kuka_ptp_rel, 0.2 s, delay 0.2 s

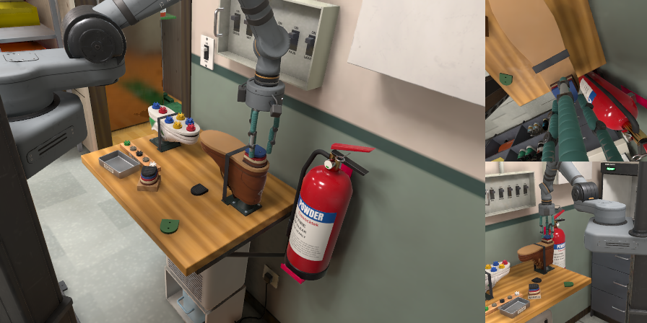R joints 38 11 50 97 -9 38 -133, 450 -395 230, 1 0 -100, 96 -27 1, 51. Torso joints 968. Base. Camera -400 -536 729, 82 17 -54, 26 -96 9

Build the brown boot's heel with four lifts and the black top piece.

PTP_REL {A1 0.00, A2 -0.10, A3 0.16, A4 -0.38, A5 -0.34, A6 0.48, A7 0.12}
GRIP(41.4)
